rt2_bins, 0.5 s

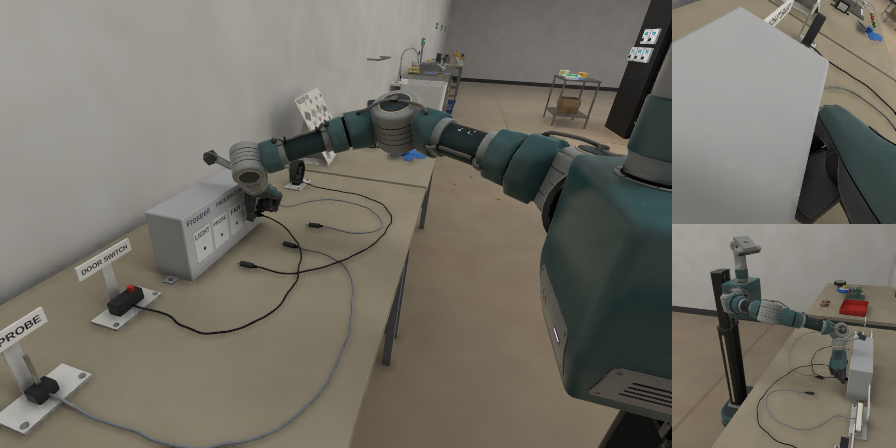R 704 -343 42, 20 0 -98, -1 -100 0, 3, tips 15 36 104, 18 63 108, 7 45 62, -10 43 56, -22 42 51. Base. Camera 258 410 478, 25 -85 -46, -95 -30 3

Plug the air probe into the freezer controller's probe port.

0 105 132 148 128 127 127 219 129 124 130 128 132 128 127 127 136 128 125 134 128 127 133 128 128 128
